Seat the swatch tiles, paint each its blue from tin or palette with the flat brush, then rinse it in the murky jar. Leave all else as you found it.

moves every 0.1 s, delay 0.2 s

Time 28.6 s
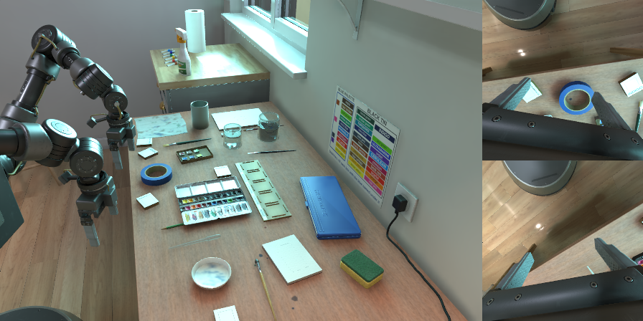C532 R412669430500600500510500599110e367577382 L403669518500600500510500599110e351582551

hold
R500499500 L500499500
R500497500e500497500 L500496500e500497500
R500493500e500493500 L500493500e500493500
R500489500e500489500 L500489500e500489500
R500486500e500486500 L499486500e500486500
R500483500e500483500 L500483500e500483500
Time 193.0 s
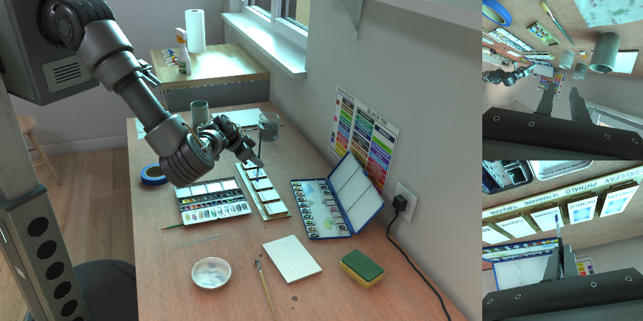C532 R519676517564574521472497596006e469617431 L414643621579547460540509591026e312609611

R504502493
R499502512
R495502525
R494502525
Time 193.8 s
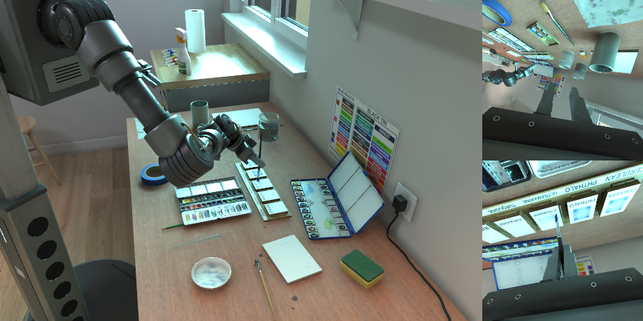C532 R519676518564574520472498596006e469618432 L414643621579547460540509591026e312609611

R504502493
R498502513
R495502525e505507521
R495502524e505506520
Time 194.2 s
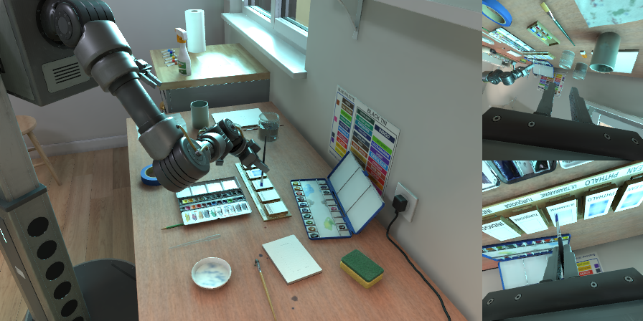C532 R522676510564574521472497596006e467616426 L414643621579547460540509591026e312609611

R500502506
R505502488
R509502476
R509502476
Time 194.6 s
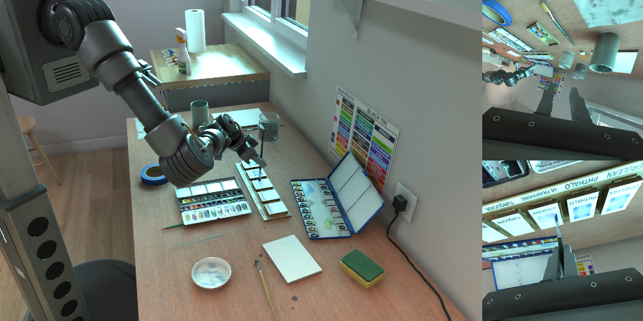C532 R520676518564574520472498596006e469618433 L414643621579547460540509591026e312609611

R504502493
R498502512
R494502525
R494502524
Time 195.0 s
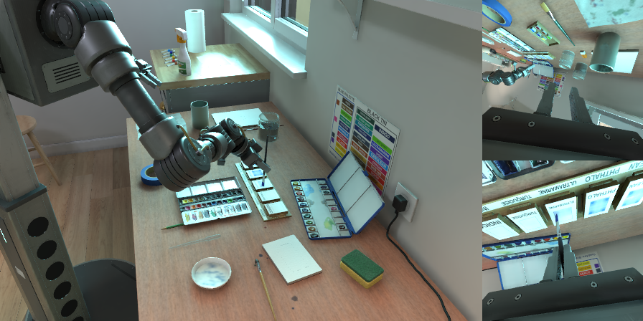C532 R523676511564574521472497596006e467617427 L414643621579547460540509591026e312609611

R499502508
R505502488
R509502475
R509502476
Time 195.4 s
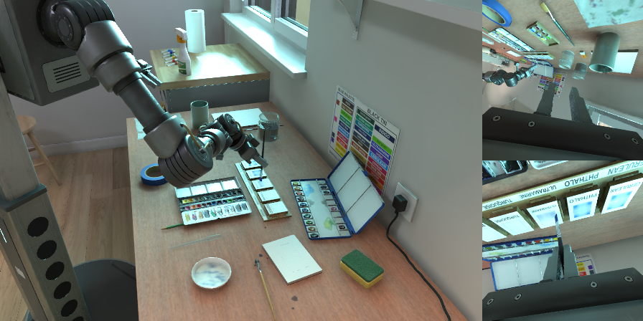C532 R522676518564574520472498596006e468619433 L414643621579547460540509591026e312609611

R504502493
R498502512e504503511
R495502525e505506520
R495502524e503507520
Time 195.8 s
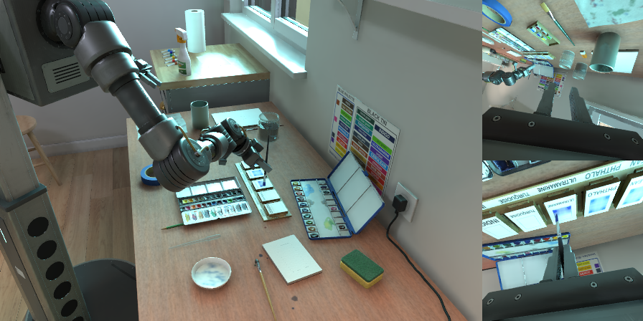C532 R524676511564574521472497596006e467617428 L414643621579547460540509591026e312609611

R500502507e500503506
R505502488e498497490
R509502475
R508502476
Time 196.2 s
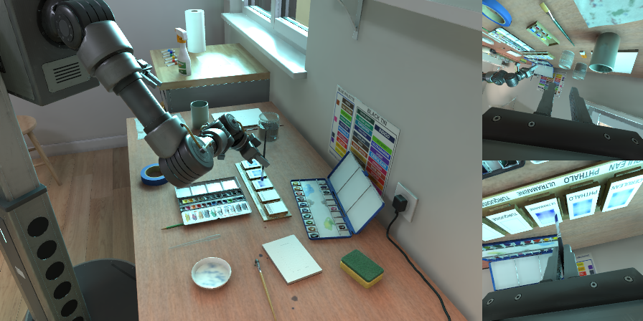C532 R523676519564574520472498596006e468619434 L414643621579547460540509591026e312609611

R504502493
R499502512
R495502524
R495502524
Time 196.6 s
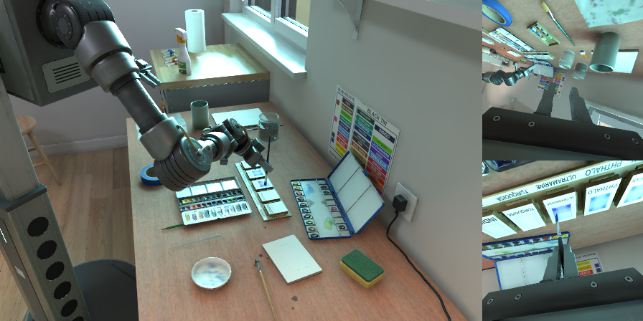C532 R525676512564574521472497596006e467617428 L414643621579547460540509591026e312609611

R499502508
R505502489
R508502475
R509502475
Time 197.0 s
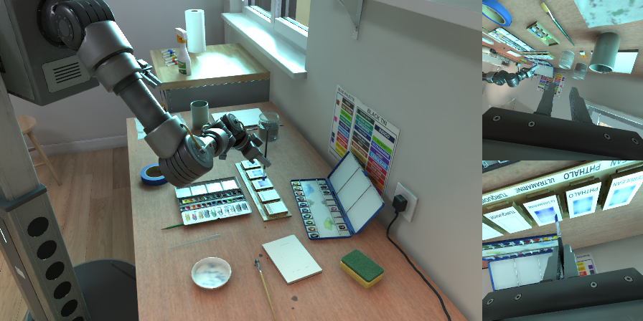C532 R524676519564574520472498596006e468620434 L414643621579547460540509591026e312609611

R504502493
R499502513
R495502525
R495502524
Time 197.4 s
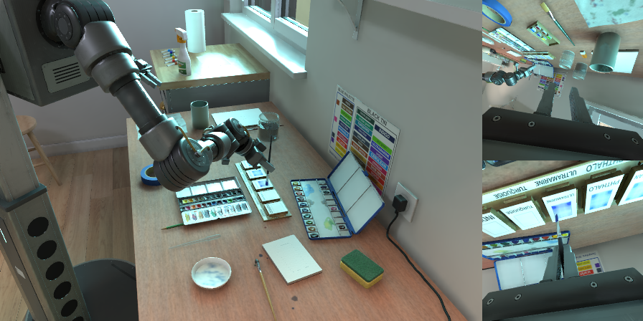C532 R527676512564574521472497596006e467618429 L414643621579547460540509591026e312609611

R499502507e502501505
R505502488e500496490
R509502476e498493481
R509502476e498493483
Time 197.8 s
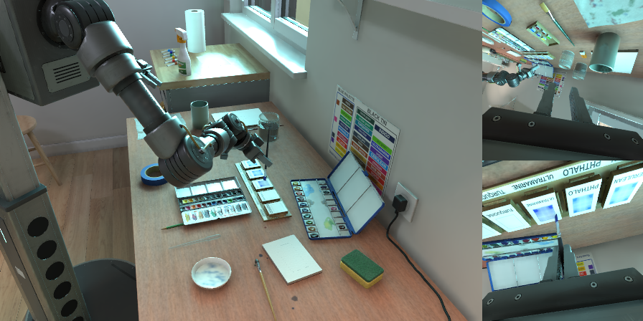C532 R525676519564574520472498596006e468620435 L414643621579547460540509591026e312609611

R504502493e500498496
R498502511e502504511
R495502522e502507518
R494502522e502506517
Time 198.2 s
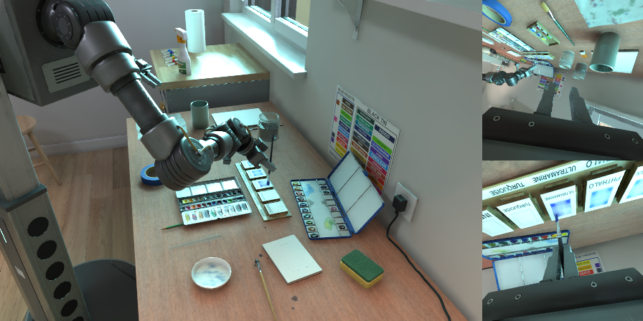C532 R528676512564574521472497596006e467618430 L414643621579547460540509591026e312609611

R496502514
hold
hold
hold
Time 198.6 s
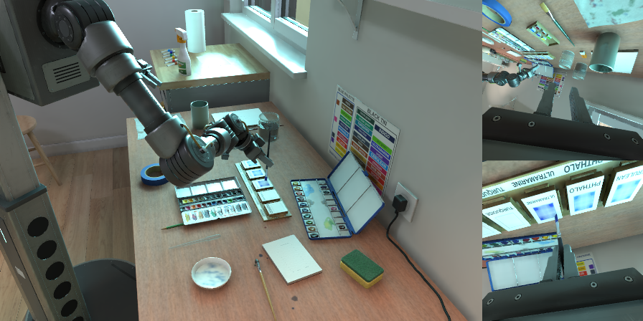C532 R526676519564574520472498596006e469620436 L414643621579547460540509591026e312609611

hold
R494498499500500501500
R489495497
R491498497500500501500
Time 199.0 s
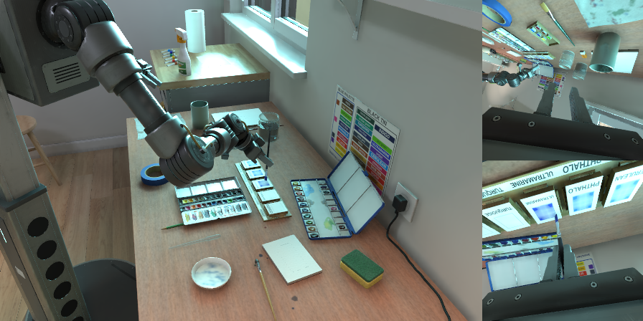C532 R526676520564574520472498596006e469620436 L414643621579547460540509591026e312609611

R495504497
R499506496
R502503493
R504502489
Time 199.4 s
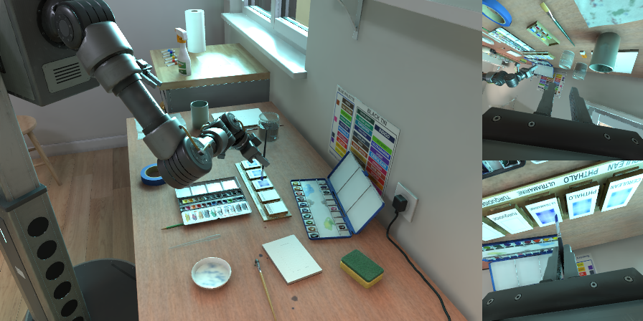C532 R523676519563575520472498596006e467620434 L414643621579547460540509591026e312609611

R505502488
R503502495
R501502505
R499502511
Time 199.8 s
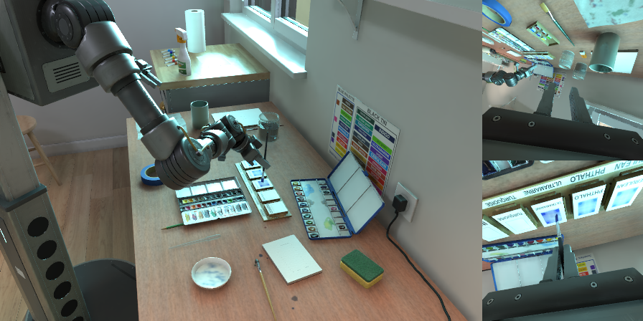C532 R523676516563575521472497596006e467619431 L414643621579547460540509591026e311609611

R499502513
R501502505
R504502496
R506502488
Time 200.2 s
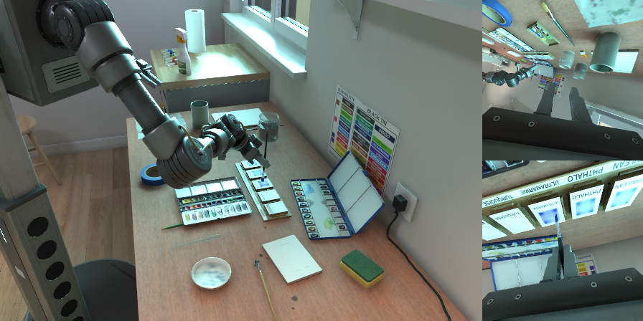C532 R523676518563575519472499596006e467620434 L414643621579547460540509591026e312609611

R506502487
R504502496
R501502506
R499502512
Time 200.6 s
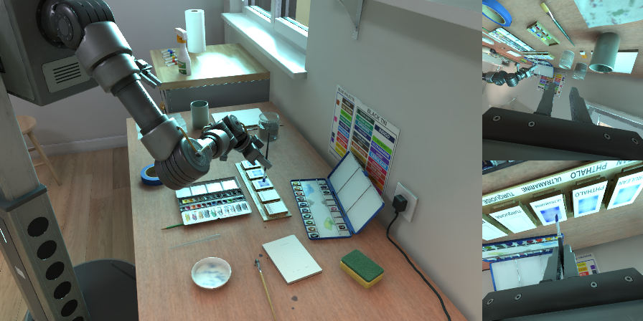C532 R525676516563575521472497596006e466620432 L414643621579547460540509591026e312609611

R499502513
R501502505
R504502496
R506502489
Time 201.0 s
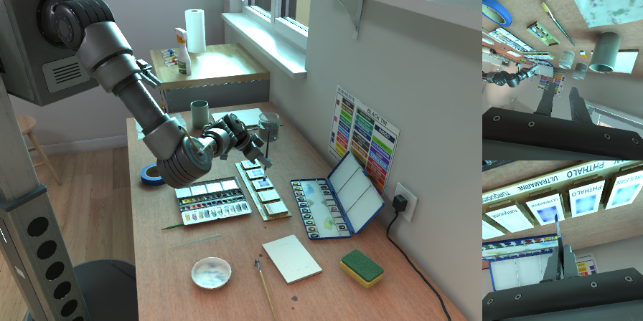C532 R525676519563575519472499596006e467621435 L414643621579547460540509591026e312609611

R506502488e502495492
R504502496
R501502505
R499502510
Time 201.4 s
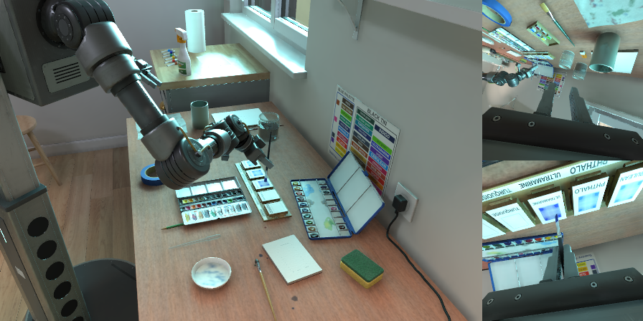C532 R526676517563575521472497596006e467620433 L414643621579547460540509591026e312609611

R498502511
R498502508
hold
hold
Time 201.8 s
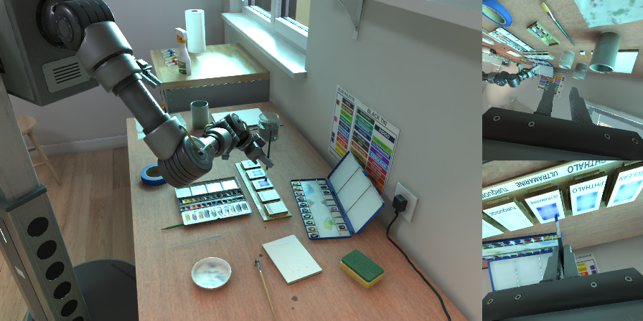C532 R526676519563575519472499596006e468620435 L414643621579547460540509591026e312609611

hold
R500492502
R500481506
R502474521500498500500
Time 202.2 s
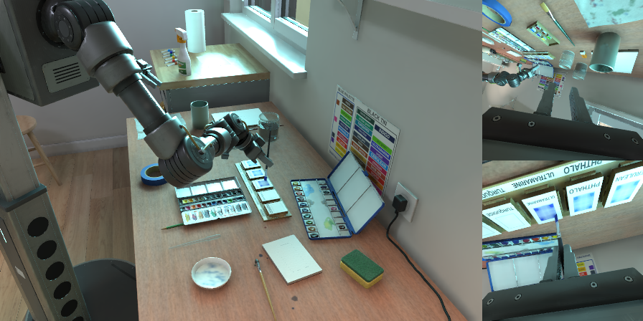C532 R526676519564575520472498596006e468620436 L414643621579547460540509591026e312609611

R502474538500496499500
R503478550499494499500
R503482556499493500500
R502484557500491500500
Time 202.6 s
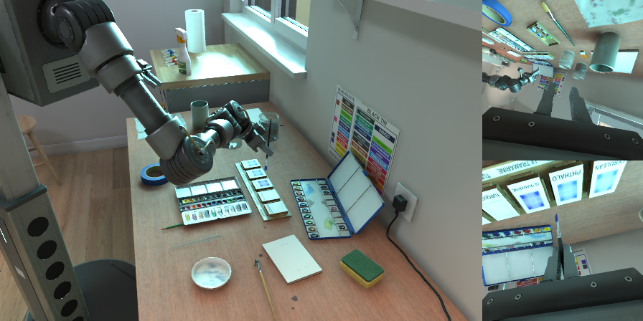C532 R526667527563575522470498595006e468623442 L414643621579547460540509591026e312609611

R502484557500490500500e508499547
R501484556500488500500
R501484556500487500500
R500484557500485500500
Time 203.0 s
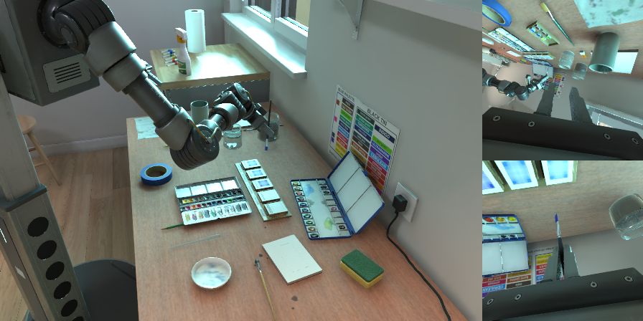C532 R528660550560575528459499591006e471624461 L414643621579547460540509591026e312609611

R501483557500485499500
R501484557500486499500
R501486557501488498500
R501490555502490498500
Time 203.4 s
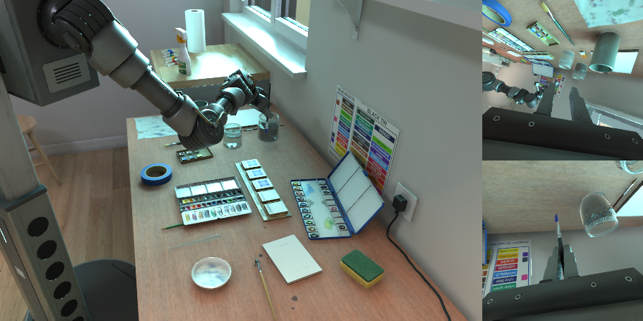C532 R528654573554575539442500581006e473621480 L414643621579547460540509591026e312609611

R501494553502493498500
R501498543501495499500
R501500530501497500500
R501500514
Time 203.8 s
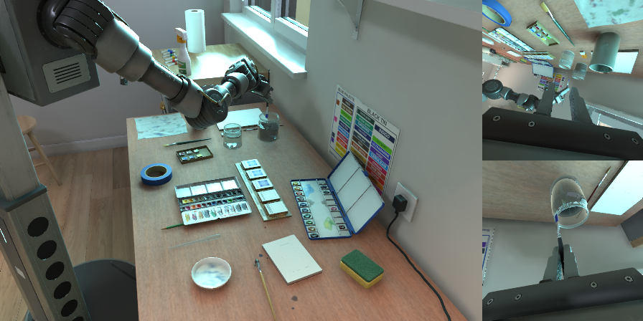C532 R529649597549573548430500572006e475613498 L414643621579547460540509591026e312609611

R500500504
hold
hold
hold
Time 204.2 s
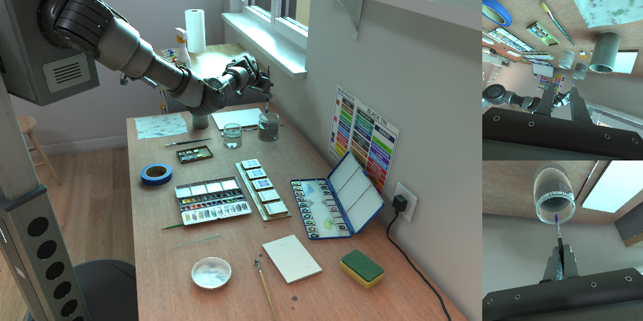C532 R529649605548572550428500570006e475609506 L414643621579547460540509591026e312609611

R503509503
R505520506
R503534507
R500541506
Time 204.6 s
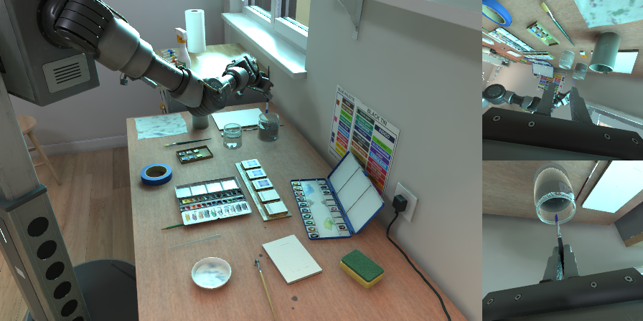C532 R530651605548572550428500570006e475609506 L414643621579547460540509591026e312609611

R498538504
R499527503
R504517504
R508511505
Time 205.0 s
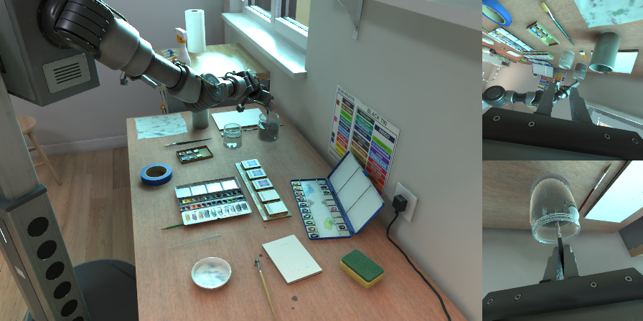C532 R530665608548572549428500570006e471607513 L414643621579547460540509591026e312609611

R510505498
R508502490
R501501485
R492500486
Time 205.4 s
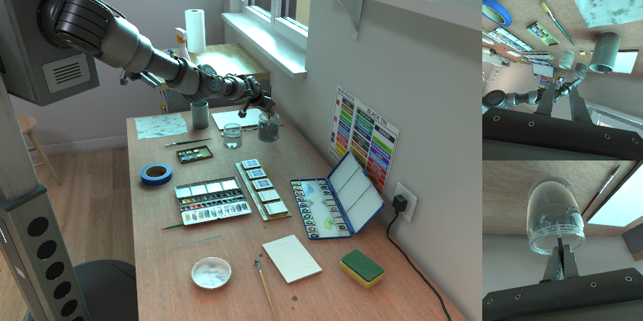C532 R533671609548572550428500570006e469603519 L414643621579547460540509591026e312609611

R486500494e500513481
R485499504
R490499513
R498500516
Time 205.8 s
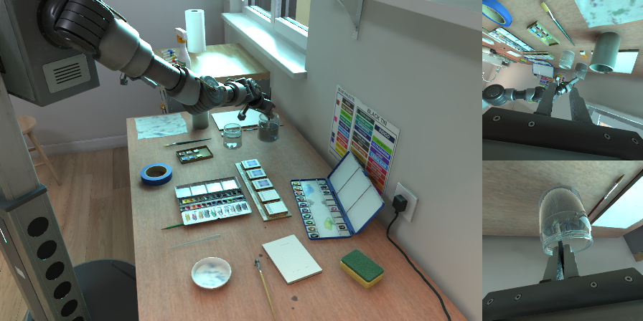C532 R531671604548572550429500570006e471609510 L414643621579547460540509591026e312609611

R508499512
R515500505
R514500495
R510500488
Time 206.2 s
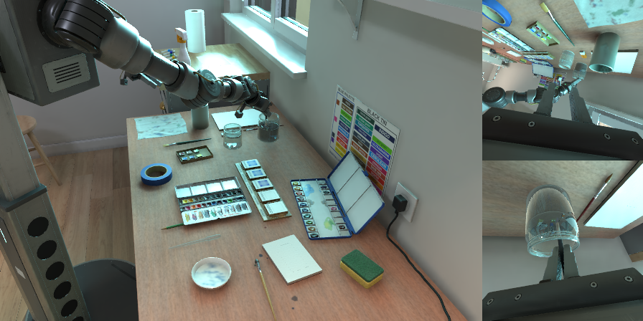C532 R530671609548572550428500570006e469605517 L414643621579547460540509591026e312609611

R501501484
R492499487
R486500494
R485500504
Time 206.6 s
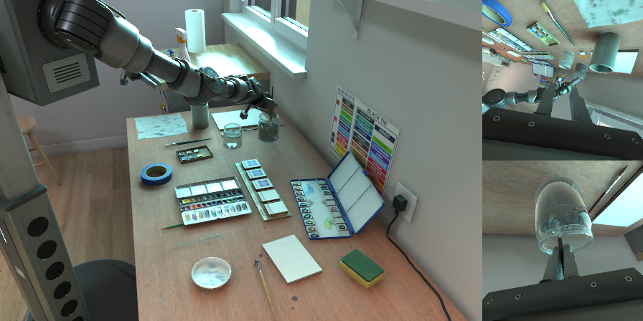C532 R534671607548572549429500570006e471605515 L414643621579547460540509591026e312609611

R490500512
R498499516
R508499513
R514500507
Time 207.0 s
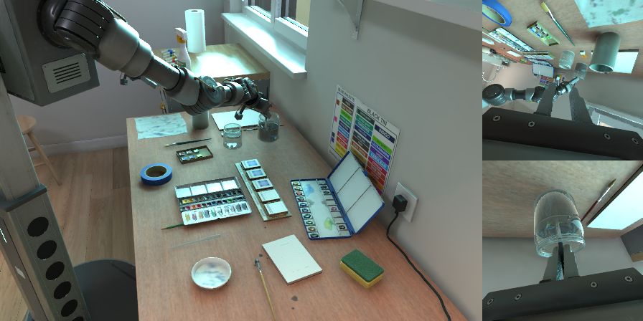C532 R529671606548572550428500570006e470609512 L414643621579547460540509591026e312609611

R511500501
hold
R500500499
hold
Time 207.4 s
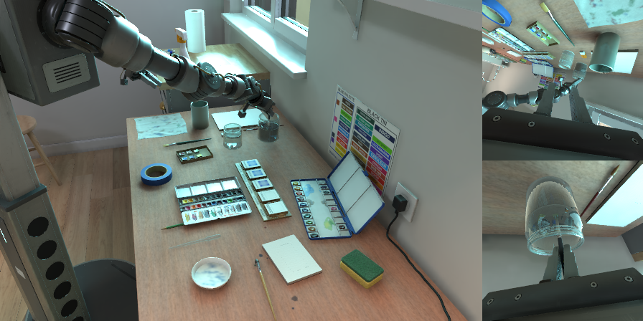C532 R533671610548572550428500570006e469602521 L414643621579547460540509591026e312609611

hold
R499489499
R498477498
R498461495
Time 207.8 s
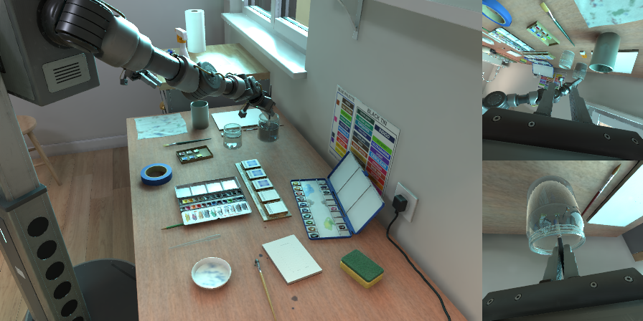C532 R533671610548572549428500570006e469602521 L414643621579547460540509591026e312609611

R497451492500499500500e517507472
R493450484501498501500e516509468
R489458475501497503500e511512466
R485473462501496505500
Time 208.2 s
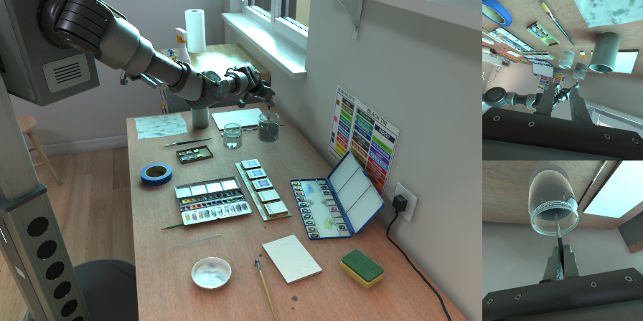C532 R532657608548572550428500570006e474606511 L414643621579547460540509591026e312609611

R484486451500495506500
R485497444501496506500
R487501444502497506500
R489505443504498504500
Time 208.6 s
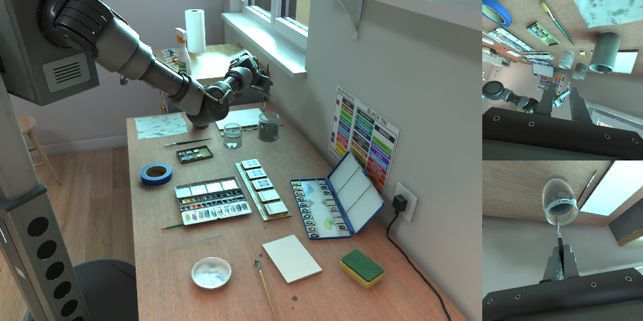C532 R526644594541574553425495566006e476614495 L414643621579547460540509591026e312609611

R490508445507500502500
R490512445509504500500
R489513447510506498500
R486516447509509496500
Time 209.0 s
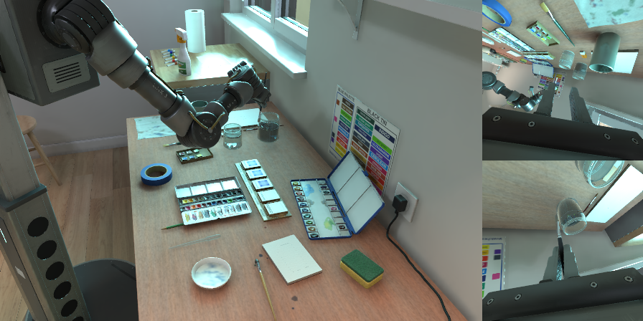C532 R521645571537572558424487563006e470624477 L414643621579547460540509591026e312609611

R482518449507511496500
R479521450503513497500
R477521451500514498500
R475523451497514499500
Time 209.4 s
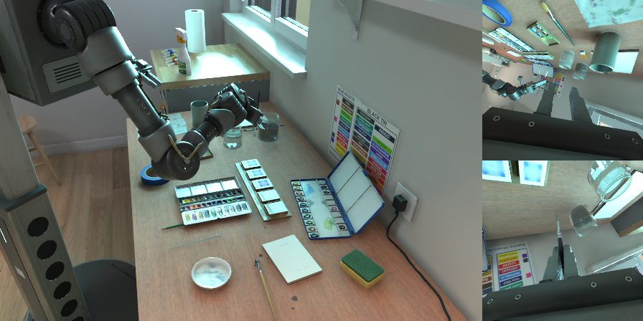C532 R515652550546564562431482570006e455632451 L414643621579547460540509591026e312609611

R474522452495514499500
R474523451493515500500
R473523450492515501500
R474524450491516501500
